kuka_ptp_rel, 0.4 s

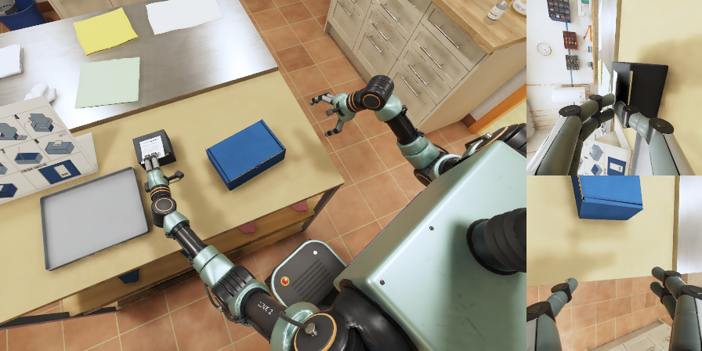R joints 1 24 127 28 -94 26, 491 -269 1039, 49 13 -86, 86 -20 46, 103, tips 0 -61 146, 12 60 147, -12 59 147. L joints 26 11 58 75 -24 -69, 761 273 982, 92 -28 -27, -26 8 -96, 0, tips 0 8 144, 12 -6 146, -12 -7 146. Torso joints 827. Base. Camera 206 261 1780, 30 -28 -91, -64 -76 2

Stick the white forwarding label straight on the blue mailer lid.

R: PTP_REL {A1 0.03, A2 -0.17, A3 0.05, A4 -0.15, A5 -0.13, A6 -0.08}
R: GRIP(103.4)
L: PTP_REL {A1 -0.09, A2 1.36, A3 12.41, A4 -23.43, A5 -9.33, A6 26.58}
